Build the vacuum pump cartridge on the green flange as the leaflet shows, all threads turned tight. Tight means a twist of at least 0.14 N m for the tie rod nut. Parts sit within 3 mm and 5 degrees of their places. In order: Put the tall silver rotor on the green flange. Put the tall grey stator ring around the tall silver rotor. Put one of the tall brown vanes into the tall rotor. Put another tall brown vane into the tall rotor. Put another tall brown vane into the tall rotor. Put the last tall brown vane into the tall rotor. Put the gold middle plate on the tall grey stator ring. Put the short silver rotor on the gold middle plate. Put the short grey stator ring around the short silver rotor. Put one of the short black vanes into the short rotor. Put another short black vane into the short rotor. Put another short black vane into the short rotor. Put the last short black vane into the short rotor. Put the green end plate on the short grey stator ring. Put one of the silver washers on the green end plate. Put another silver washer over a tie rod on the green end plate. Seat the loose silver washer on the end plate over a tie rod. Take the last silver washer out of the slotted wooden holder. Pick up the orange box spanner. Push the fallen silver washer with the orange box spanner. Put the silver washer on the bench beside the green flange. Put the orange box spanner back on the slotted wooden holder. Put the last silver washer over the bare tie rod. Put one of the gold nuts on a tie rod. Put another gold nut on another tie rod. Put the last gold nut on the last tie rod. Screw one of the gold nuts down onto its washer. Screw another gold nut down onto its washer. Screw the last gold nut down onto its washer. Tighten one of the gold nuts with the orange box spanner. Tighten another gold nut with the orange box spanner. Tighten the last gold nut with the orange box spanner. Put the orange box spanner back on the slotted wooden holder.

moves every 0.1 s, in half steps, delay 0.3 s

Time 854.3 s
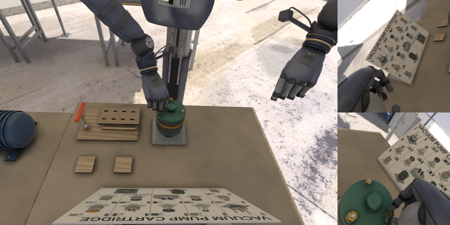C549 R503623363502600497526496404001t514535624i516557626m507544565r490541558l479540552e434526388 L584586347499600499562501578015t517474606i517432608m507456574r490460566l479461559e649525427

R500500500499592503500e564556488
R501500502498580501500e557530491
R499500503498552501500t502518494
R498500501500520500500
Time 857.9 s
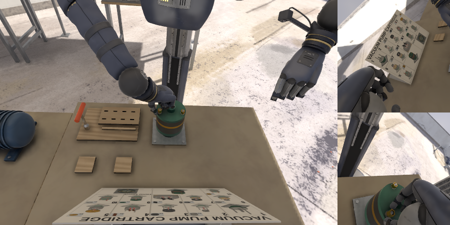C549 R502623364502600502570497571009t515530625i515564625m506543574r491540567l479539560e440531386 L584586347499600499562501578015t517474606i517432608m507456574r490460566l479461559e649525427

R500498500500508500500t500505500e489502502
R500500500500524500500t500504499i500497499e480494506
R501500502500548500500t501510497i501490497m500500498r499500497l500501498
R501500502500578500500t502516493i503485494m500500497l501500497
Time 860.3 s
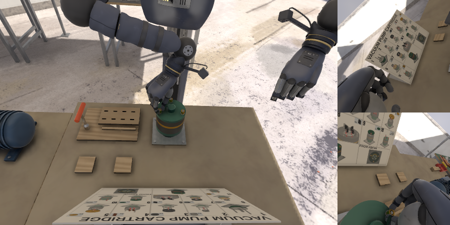C549 R503624364498600498427497432001t516536624i516559625m507545562r489542556l478541551e447550385 L584586347499600500562501578015t517474606i517432608m507456574r490460566l479461559e649525426

R498498501500474500500t500498500i500502500r500499500e487478499
R500500500500452500500t500498500i500503500
R499500498500422500500t500497500i500503500
R497500499500396500500e414482522
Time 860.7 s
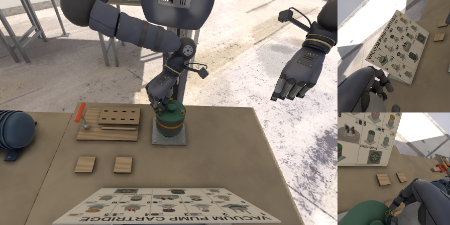C549 R503624364498600498433497426003t516534625i516560625m507545562r490542556l478541551e445548385 L584586346499600500562501578015t517474606i517432608m507456574r490460566l479461559e649525426

R497500502500386500500i499500500e389498536
R497500502500384500500i500499500
R497498499499388498500t500499500m500500502r500500503l500499501e423454536
R500498500501392497500i500501500m500499507r500499504l501498505
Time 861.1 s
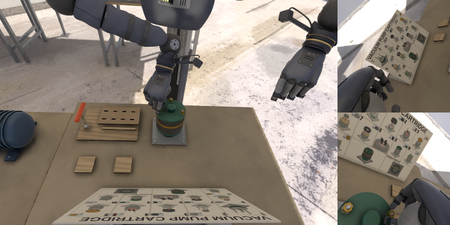C549 R503624363499600497487497401008t516531625i516563625m507545562r490542556l478541551e429544389 L584586346499600499562501578015t517474606i517432608m507456574r490460566l479461559e649525427

R502500499502400499500i500501500m500499505r500499507l500499504e494414509
R502500499501408497500m500499507e540396492
R501498497501416497500m500500505r500500504l500500502
R498496497500428500500m500500505
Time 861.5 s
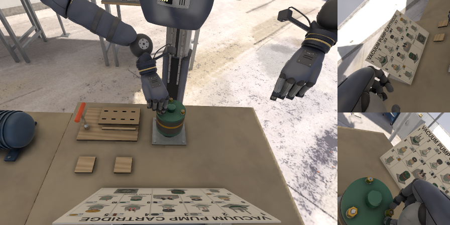C549 R502624364502600498571498429008t516531625i515564625m507544567r490541561l478540555e419530394 L583586347499600499562501578015t517474606i517432608m507456574r490460566l479461559e649525427

R498496497500440500500r500500502e567456488
R500498500502446499500t499500500m500500502l500500502e538490491
R498500504502446499500e520508491
R499500503502426499500e515528487
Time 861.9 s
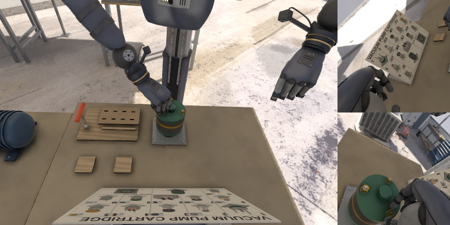C549 R502624363503600499596497473008t516531625i516564625m507543573r490541565l478540557e435514391 L584586346499600500562501578015t517474606i517432608m507456574r490460566l479461559e649525427

R501500502500402500500l501500501e509558482
R498502501501398502500e509574482
R497502499501412502500e513574484
R497500499500446500500l500499501
